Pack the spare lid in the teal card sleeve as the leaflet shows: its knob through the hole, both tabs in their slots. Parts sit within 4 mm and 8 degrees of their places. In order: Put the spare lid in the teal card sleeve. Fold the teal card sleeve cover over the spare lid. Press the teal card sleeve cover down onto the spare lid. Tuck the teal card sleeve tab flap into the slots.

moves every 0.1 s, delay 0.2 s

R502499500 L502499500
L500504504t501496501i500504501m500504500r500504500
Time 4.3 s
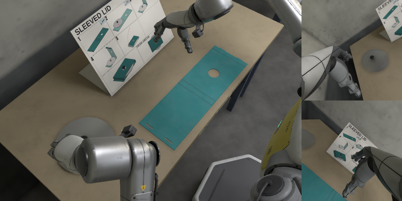C557 R517676418500600500415500552104t509490633i525612635m507613635r489613631e593643471 L457667312500600500585500448104t509510633i525388635m507387635r489387631e501667228

L498512510t501493501i500507501m500507500r500507500
L494522518t501491500i500509500m500510500r500510500
L492530523t502490500i500509500m500510500r500510500
L490535527t502490500i500510500m500511500r500510500
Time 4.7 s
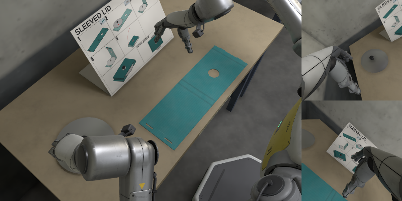C557 R518676418500600500415500553104t509490633i525612635m507613635r489613631e593643471 L456671314500600500585500448094t510504634i525394636m506393635r489393631e500668229

L490538529t502490500i500510500m500511500r500510500
L490539529t502490500i500510500m500511500r500511500
L490539529t501496500i500503500m500505500r500505500
L490538529t501497500i500503500m500504500r500505500
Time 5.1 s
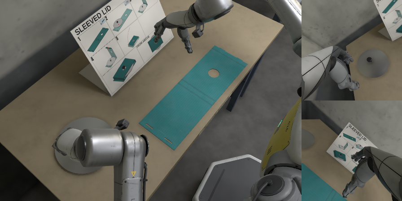C557 R517676418500600500415500553104t509490633i525612635m507613635r489613631e593643471 L452685325501600500585499447068t512491634i525407636m506407635r489406631e495677236

L490538529t500499500i500500499m500501500
L490537528t500492500i500505500m500503500r500502500
L490535526t500499500i500501500m500501500
L492528522t500497500i500502500m500501500
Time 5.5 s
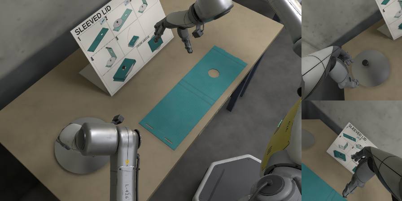C557 R517676418500600500415500553104t509490633i525612635m507613635r489613631e593643471 L447701337501600500585499447059t512487634i525411635m506412635r489413631e491687245

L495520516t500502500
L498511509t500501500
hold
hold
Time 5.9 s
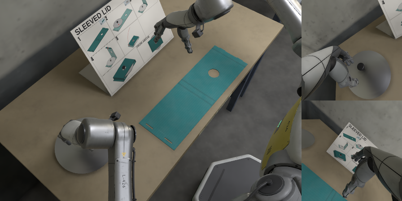C557 R517676418500600500415500552104t509490633i525612635m507613635r489613631e593643471 L443712345501600500585499447054t513484634i525413635m506413635r489413631e490695253

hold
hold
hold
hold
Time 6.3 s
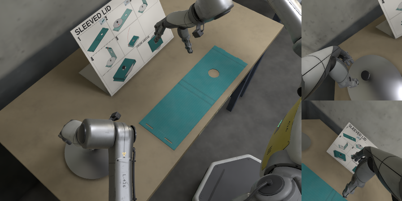C557 R518676418500600500415500553104t509490633i525612635m507613635r489613631e593643471 L443713345500600500585500447055t513485634i525413635m506413635r489413631e490696253

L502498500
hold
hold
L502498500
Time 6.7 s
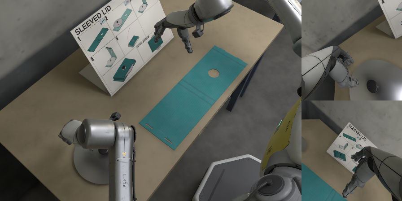C557 R517676418500600500415500553104t509490633i525612635m507613635r489613631e593643471 L443713346500600500585500448055t513485634i525413635m506413635r489413631e490696253

L509500499
L518502499
L526503499
L529503499
L525503498
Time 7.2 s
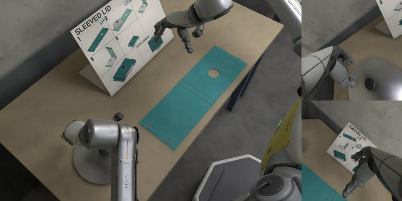C557 R517676418500600500415500552104t509490633i525612635m507613635r489613631e593643471 L447713345500600500585500448055t513485634i525413635m506413635r489413631e490697252

L518502499
L510501500
hold
hold
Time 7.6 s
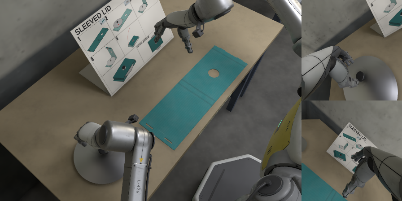C557 R518676418500600500415500553104t509490633i525612635m507613635r489613631e593643471 L456715345500600500585500448055t513485634i525413635m506413635r489413631e492698250

hold
L504507499t500498500i500502500m500502500r500502500
L506514497t501495500i500505500m500505500r500505500
L507518497m500505500r500505500
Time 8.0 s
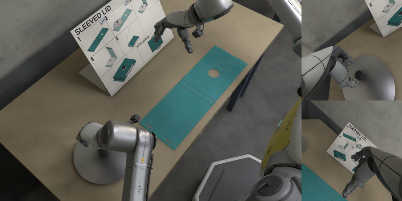C557 R517676418500600500415500553104t509490633i525612635m507613635r489613631e593643471 L457715345500600500585500448055t513485634i525414635m506414635r489413631e492699250

L505516498t500496500i500502500m500501500
L504514499t501489498i500506499m500503499
L502513500t500499500i500503500m500502500r500502500
L501512500t500498500i500504500m500505500r500505500
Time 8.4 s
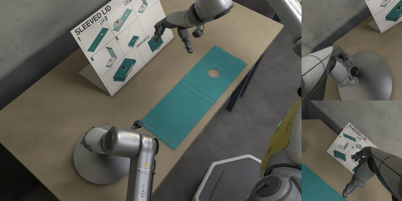C557 R517676418500600500415500552104t509490633i525612635m507613635r489613631e593643471 L459722344500600500585500448045t514479634i525418635m506418635r489418631e494702248

L501510500t500499501i500503501r500505500
L501506500i500504500m500505500r500505500
Lt501497500i500505500m500505500r500505500
Lt501496500i500506500m500505500r500505500
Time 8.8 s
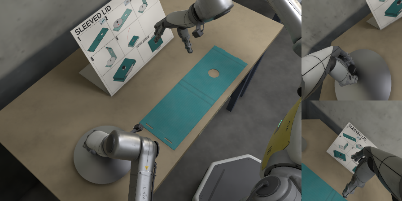C557 R517676418500600500415500553104t509490633i525612635m507613635r489613631e593643471 L459727344500600500585500447035t514475634i525424636m506423635r489423631e496705247

Lt501496500i500505500m500505500r500505500
Lt501496500i500503500m500505500r500505500
Lt501496500i500499500m500505500r500505500
Lt500496499i500504499m500501499r500505500
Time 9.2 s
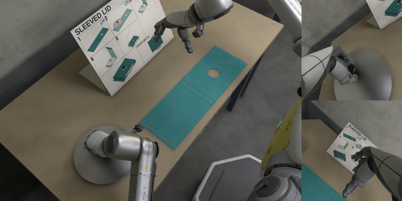C557 R517676418500600500415500553104t509490633i525612635m507613635r489613631e593643471 L459728344500600500585500448025t515471634i525429636m506429635r489429631e496706247

Lt501487496i499510497m500502498
Lt502479493i498514496m500505497
Lt501480494m500506498
Lt501481494i499513496m500506498r500501500
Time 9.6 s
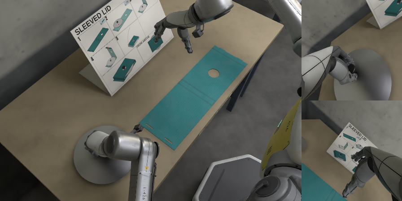C557 R517676418500600500415500553104t509490633i525612635m507613635r489613631e593643471 L459728344500600500585500448021t516468633i525431635m506430635r489435631e496706247

Lt501481494i499514496m500506498
Lt501481494m500506498r500501500
Lt501480494i498514496m500507498
Lt501479493
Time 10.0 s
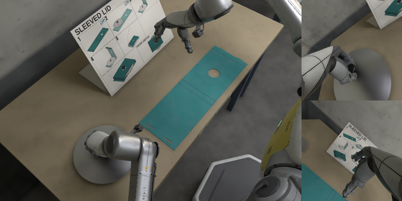C557 R517676418500600500415500553104t509490633i525612635m507613635r489613631e593643471 L459728344500600500585500448019t516466633i526432635m506432635r489436631e496706247

Lt501478493i498515496r500501500
Lt501478492i497515495
Lt501478492
L502497500t501478492
Lt501478493
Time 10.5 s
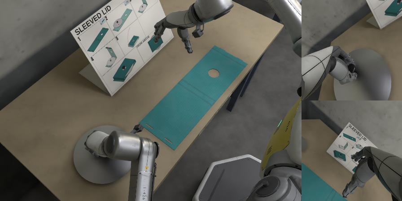C557 R517676418500600500415500553104t509490633i525612635m507613635r489613631e593643471 L459728344500600500585500448018t516466633i526432635m507432635r489437631e496706247

L501497500t501479493
Lt501478493
Lt501478492
Lt501478492
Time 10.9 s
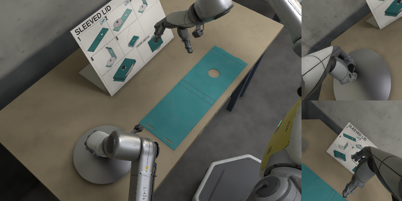C557 R517676418500600500415500553104t509490633i525612635m507613635r489613631e593643471 L459728344500600500585500448018t516466633i525431635m507432635r489437631e496706247

L502492500t501478492
L502481500t501478493
L501471503500501501500t501479493
L499466507500502501500t501479493
L496469519500506500500t501478492
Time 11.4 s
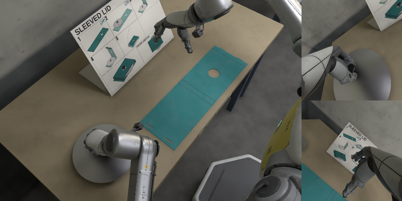C557 R517676418500600500415500553104t509490633i525612635m507613635r489613631e593643471 L459723344500600500585500448018t516466633i525431635m507432635r489437631e495704247

L491478534500512500500t501478492
R501500501 L487488545500515500500t500478493
L487494549500516500500t500479493
L489495543501515500500t500479493
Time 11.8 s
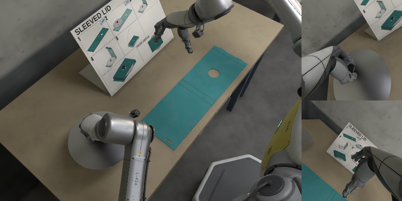C557 R517676418500600500415500553104t509490633i525612635m507613635r489613631e593643471 L456713353500600500578500438018t516466633i525431635m507432635r489437631e490699255

L492496532501511501500t500478492
L496497519501507501500t500478492
L499498508t500479493
Lt500479493
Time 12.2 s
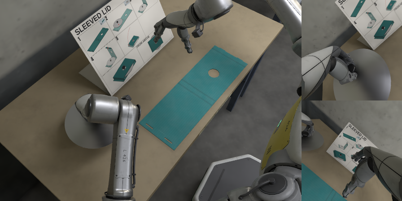C557 R517676418500600500415500552104t509490633i525612635m507613635r489613631e593643471 L451712369500600499566499425018t516466633i525431635m507432635r489437631e485697270

L501498500t500479493
Lt500479493
Lt500479493
Lt500479493
L501499499t500479493
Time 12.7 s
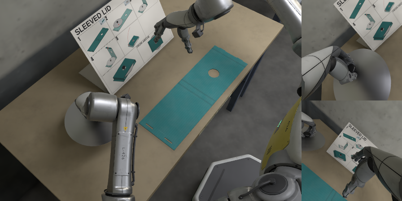C557 R517676418500600500415500553104t509490633i525612635m507613635r489613631e593643471 L451712370500600500565500424018t516466633i525432635m507432635r489437631e485697271

Lt500479493
Lt500479493
Lt499479493
Lt499479493
Lt499479493
Lt499479493 B494501500
Lt499479493 B483502500
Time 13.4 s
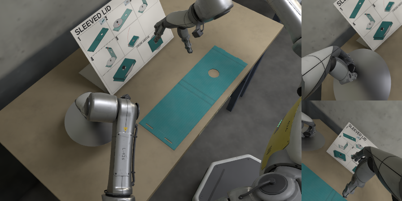C557 R517676418500600500415500553104t509490633i525612635m507613635r489613631e593643471 L451713370500600500565500424018t516466633i525432635m507432635r489437631e485698271

Lt499479493 B470503500
Lt499479493 B459504500
Lt499479493 B449505499
Lt499479493m500507497 B441506499
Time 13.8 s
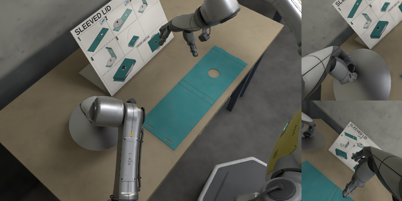C557 R524676413501600500415501552104t509490633i525612635m507613635r489613631e598643467 L457713365500600500565500424018t516466633i525432635m507432635r489437631e490697267

Lt499479493i499515495 B435507500
Lt499479493 B432507500
Lt499479493 B431507500
Lt499479493 B433507499
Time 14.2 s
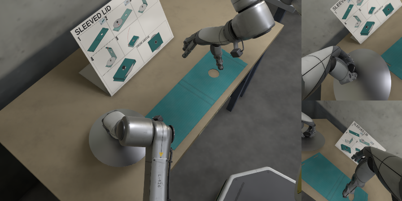C557 R544676398500600500415500553104t509490633i525612635m507613635r489613631e616643453 L477713350500600500565500424018t516466633i526432635m507432635r489437631e508698253

Lt499479493 B437507499
Lt499479493i497514496 B443506499
Lt499479493 B451505500
Lt499479493 B462504500
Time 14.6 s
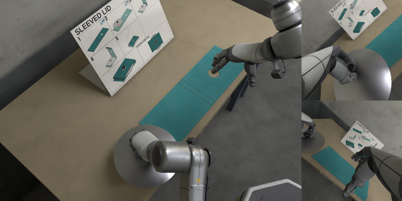C557 R565676382500600500415500553104t509490633i525612635m507613635r489613631e638643436 L499713334500600500564500423018t516466633i526432635m507432635r489437631e529698237

Lt499479493i498514495 B474503500
Lt499479493 B487501500
Lt499479493
Lt499479493
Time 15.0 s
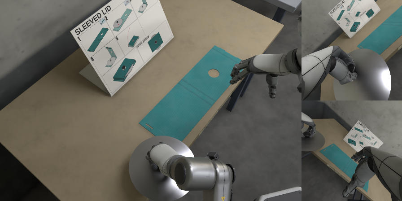C557 R577675373500600500415500553104t509490633i525612635m507613635r489613631e651643426 L510712325500600500564500423018t516467633i526432635m507432635r489437631e543698227

Lt499479493
Lt499479493
Lt499479493
Lt499479493
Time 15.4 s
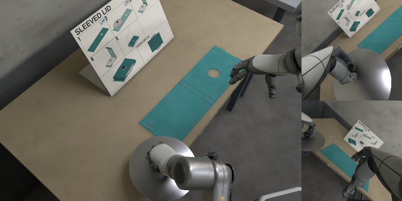C557 R576676373500600500415501553104t509490633i525612635m507613635r489613631e652643426 L510713326500600500564500424018t516466633i526432635m507432635r489437631e543698226

Lt499479493
Lt499479493
Lt499479493
Lt499479493
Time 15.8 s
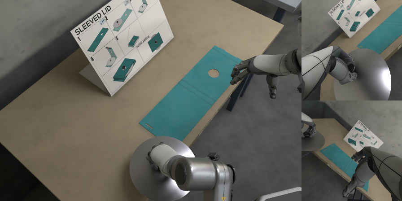C557 R577676373500600500415500553104t509490633i525612635m507613635r489613631e652643426 L510713325500600500564500424018t516466633i526432635m507432635r489437631e543698226

R502503500t500502501i500498501m500498500r500498500 L502498503500501500500t499479493
R501514500t501505501i500494501m500494500r500494500 L505499514500506500500t499479493
R501528502500501499500t501508500i500491500m500491500r500491500 L508499526500511500500t499479493
R502541506499502499500t502510500i500493499m500490500r500490500 L511499536500516501500t499479493
R503548512499502499500t502510500i500495498m500490500r500490500 L513500541500518501500t499479493
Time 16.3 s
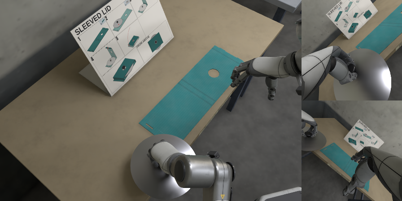C557 R577680373500600500415500553097t509494634i525606637m507608635r489609631e652644426 L511713329501600500560500420018t516466633i526432635m507432635r489437631e543698228

R505548522499502499500t501505500i500495499m500495500r500495500 L514499543501519500500t499479493
R507542531499502499500t501505500i500495500m500495500r500495500 L514499544501519500500t499479493
R508532541499502499500t500501500i500499500m500499500r500496500 L514499543501519500500t499479493
R509524548t500510500i500495500m500497500 L514500544501519501500t499479493
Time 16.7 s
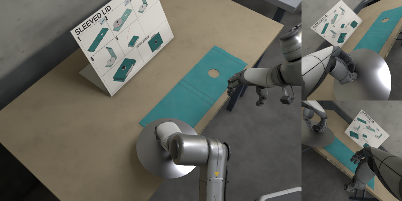C557 R577699380503600499417503555077t511504634i525598635m506598635r489598631e655654430 L515714346501600500538500408018t516466633i526432635m507432635r489437631e541697241

R510514553500501499500t500502500i500497500 L513500543501519501500t499479493
R510508554500502499500t500505500i500496500m500498500 L513500542501519500500t499479493
R510505555t500498500i501500500 L513501541500518500500t499479493
R510505554500502500500t500498500i500501500m500499500 L512505539500515501500t499479493
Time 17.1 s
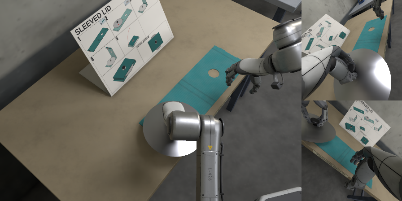C557 R581708400505600498418505557067t512510634i525593635m506595635r489594631e669660436 L520714364500600500512500401018t516466633i526432635m507433635r489437631e542695257

R510505555i500501500 L510509534501510501500t499479493
R510505554500501499500 L509513527501506500500t499479493
R509504554500501499500 L506514520t499479493
R509504554500502499500 L505512513t499479493
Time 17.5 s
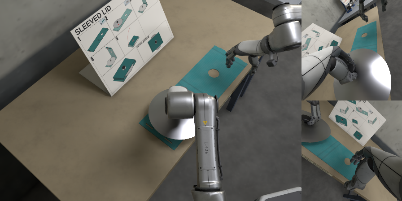C557 R584711423505600497419506558069t512509634i525593635m506594635r489594631e683661439 L525718380500600499492499400018t516466633i526432635m507433635r489437631e545692273

R509505554 L502506505t499479493
R509504553500502500500 Lt499479493
R509504551 Lt499479493
R508503546500501500500 Lt499479493
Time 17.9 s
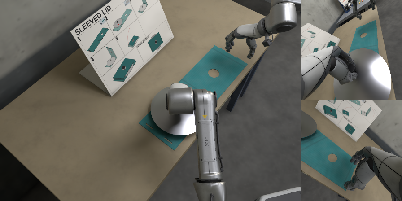C557 R588713446507600496420508560069t512509634i525593635m506594635r489594631e691662440 L526723385500600500491500400018t516466633i526432635m507433635r489437631e547693279

R507503535501501500500 L501498499t499479493
R505501523501501500500 Lt499479493
R502499510 Lt499479493
Lt499479493
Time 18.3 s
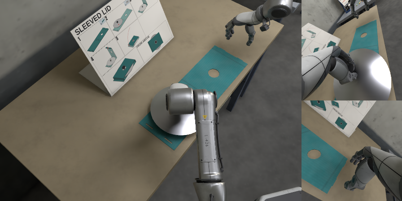C557 R591715463508600496421509561069t512509634i525593635m506594635r489594631e694664440 L526723385500600500491500400018t516466633i526432635m507433635r489437631e547694279

R500499498 Lt499479493
Lt499479493
Lt499479493
R501498498 Lt499479493
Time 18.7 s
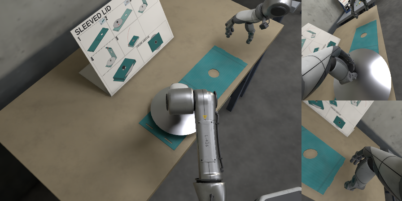C557 R591715465508600496421509561069t512509634i525593635m506594635r489594631e694665440 L526723385500600500491500400018t516466633i526432635m507433635r489437631e547694279

R501497497 L500497498t499479493
R501497497 L500497497t499479493
Lt499479493
Lt499479493
Lt499479493
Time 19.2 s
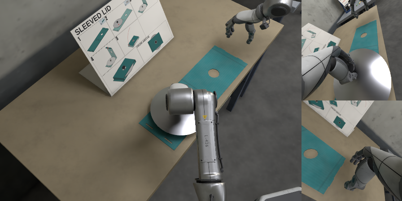C557 R591715465508600496421508561069t512509634i525593635m506594635r489594631e694664440 L526722384500600500491500400018t516466633i526432635m507433635r489437631e547694279

Lt499479493
L500500499t499479493
L499504499t499479493
L499507499t499479493
L500506499t499479493
L501505499t499479493
R501498498 L501504499t499480493i498513496
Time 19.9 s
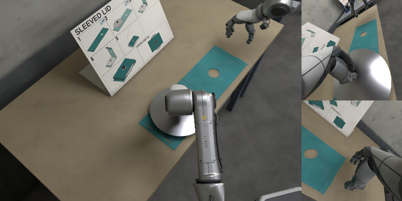C557 R591715465508600496421509561069t512509634i525593635m506594635r489594631e694664440 L525724385500600500491500400018t516466633i526432635m507433635r489437631e547695279

L501503498t499490497i499506498m500503498
Lt500501500i499500500m500500501
L500499498i500499500m500499500r500499500
hold
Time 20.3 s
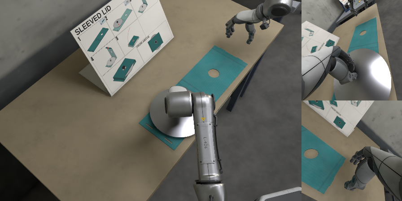C557 R591715464508600496421509561069t512509634i525593635m506594635r489594631e694664440 L525727385500600500491500400018t516467633i526432635m507432635r489437631e548696279

Lt500500499i500499500m500499500r500498500
L501498499t500501500m500498500r500498500
Lt499505500i500495500m500494500r500494500
Lt498510500i499491499m500489499r500488500
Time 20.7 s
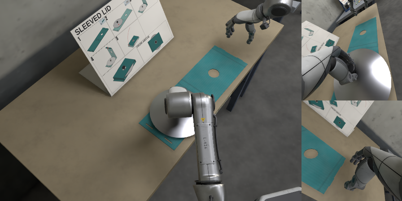C557 R591715464508600496421509561069t512509634i525593635m506594635r489594631e694664440 L525727385500600500491500400023t515469633i526429635m507431635r489435631e548696278

Lt498510501i499490500m500489500r500487500
Lt499505500i499494500m500494500r500490500
Lt500501500m500499500
hold
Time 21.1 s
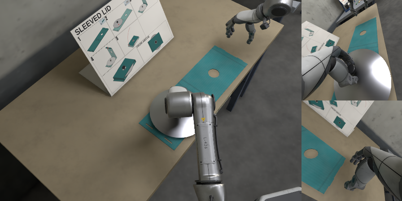C557 R591715464508600496421509561069t512509634i525593635m506594635r489594631e694664440 L525727385500600500491500400044t514479634i525420635m507419635r489422631e548696279

Li500501500r500499500
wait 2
R500504499 L501487498t499503500i500497500m500498500r500497500
R500510499 L499476498501501500500t499506500i500493500m500494500r500494500
R500513498 L490474495505502499500t498509500i500491500m500491500r500491500
